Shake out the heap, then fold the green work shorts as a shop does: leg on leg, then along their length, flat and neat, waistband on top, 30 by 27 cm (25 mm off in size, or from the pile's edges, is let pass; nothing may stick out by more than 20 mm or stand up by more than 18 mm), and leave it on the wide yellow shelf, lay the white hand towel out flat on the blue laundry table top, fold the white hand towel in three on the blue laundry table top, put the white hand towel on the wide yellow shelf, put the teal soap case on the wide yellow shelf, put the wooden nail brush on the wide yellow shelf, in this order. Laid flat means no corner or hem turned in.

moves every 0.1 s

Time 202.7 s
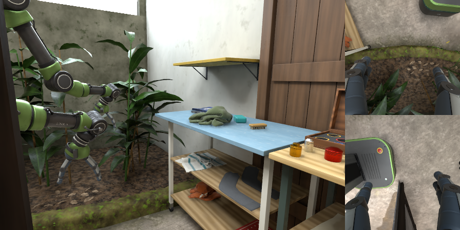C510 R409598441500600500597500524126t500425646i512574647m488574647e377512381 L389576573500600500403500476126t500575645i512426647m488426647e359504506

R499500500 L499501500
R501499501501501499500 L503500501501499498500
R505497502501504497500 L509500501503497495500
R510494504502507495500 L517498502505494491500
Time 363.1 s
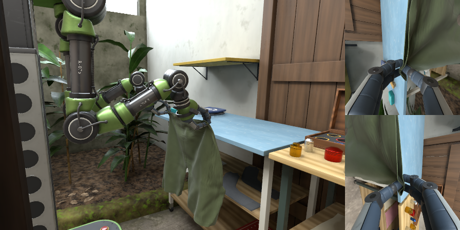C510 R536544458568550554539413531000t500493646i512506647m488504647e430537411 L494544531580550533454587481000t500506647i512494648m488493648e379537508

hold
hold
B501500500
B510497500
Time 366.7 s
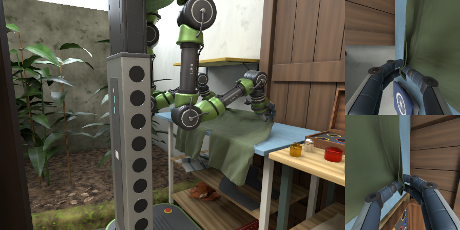C510 R621544498568550554539413531000t500493646i512506647m488504647e515537451 L579544571580550533454587481000t500506647i512494648m488493648e465537549

hold
hold
hold
hold
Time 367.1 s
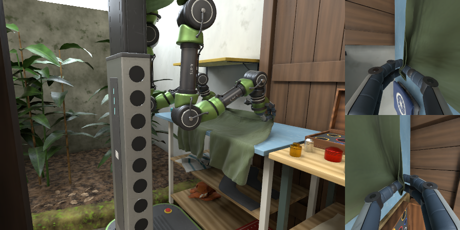C510 R622545498568550554539413531000t500493646i512506647m488504647e515537451 L579545571580550533454587481000t500506647i512494648m488493648e465537549

hold
hold
hold
hold
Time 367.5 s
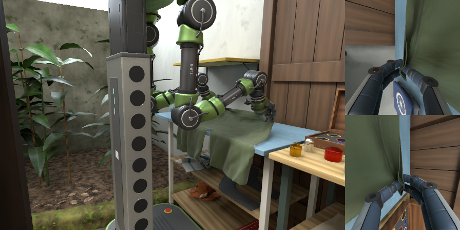C510 R621544498568550554539413531000t500493646i512506647m488504647e515537451 L579544571580550533454587481000t500506647i512494648m488493648e465537549

hold
hold
hold
hold
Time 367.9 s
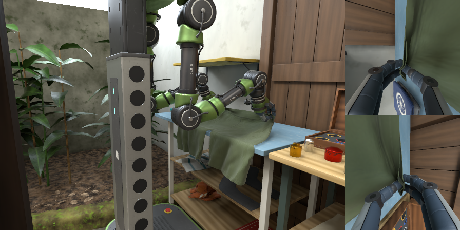C510 R621544498568550554539413531000t500493646i512506647m488504647e515537451 L579544571580550533454587481000t500506647i512494648m488493648e465537549

hold
hold
hold
hold
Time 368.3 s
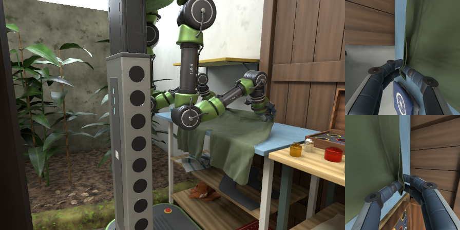C510 R621544498568550554539413531000t500493646i512506647m488504647e515537451 L579544571580550533454587481000t500506647i512494648m488493648e465537549

hold
hold
hold
hold
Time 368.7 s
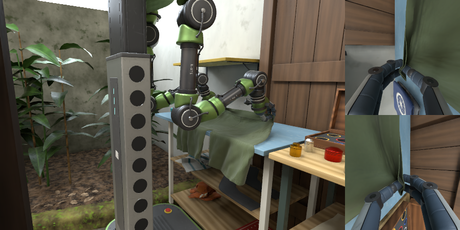C510 R621544498568550554539413531000t500493646i512506647m488504647e515537451 L579544571580550533454587481000t500506647i512494648m488493648e465537549

hold
hold
hold
hold
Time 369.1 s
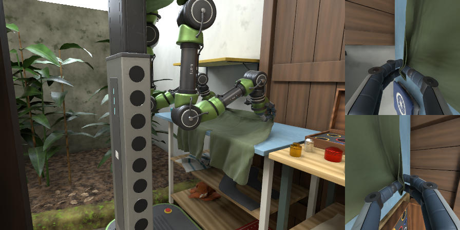C510 R621544498568550554539413531000t500493646i512506647m488504647e515537451 L579544571580550533454587481000t500506647i512494648m488493648e465537549

hold
hold
hold
hold
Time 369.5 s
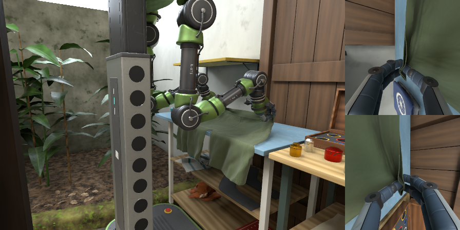C510 R621544498568550554539413531000t500493646i512506647m488504647e515537451 L579544571580550533454587481000t500506647i512494648m488493648e465537549

hold
hold
hold
hold
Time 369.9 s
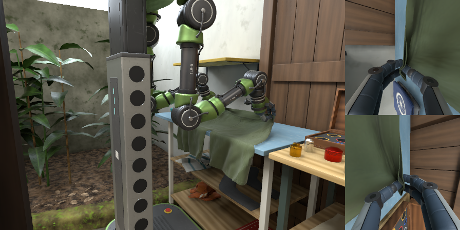C510 R621544498568550554539413531000t500493646i512506647m488504647e515537451 L579544571580550533454587481000t500506647i512494648m488493648e465537549

hold
hold
hold
hold
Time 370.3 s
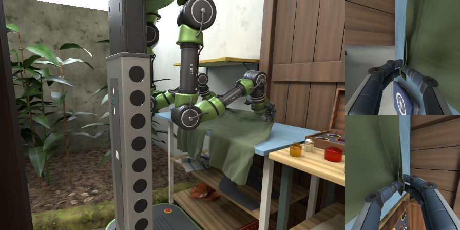C510 R621544498568550554539413531000t500493646i512506647m488504647e515537451 L579544571580550533454587481000t500506647i512494648m488493648e465537549

hold
hold
hold
hold
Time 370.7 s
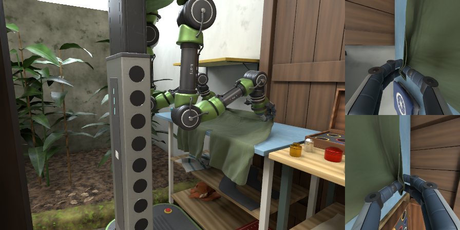C510 R621544498568550554539413531000t500493646i512506647m488504647e515537451 L579544571580550533454587481000t500506647i512494648m488493648e465537549

hold
hold
hold
hold
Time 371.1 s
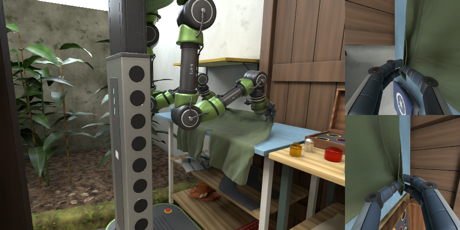C510 R621544498568550554539413531000t500493646i512506647m488504647e515537451 L579544571580550533454587481000t500506647i512494648m488493648e465537549

hold
hold
hold
hold
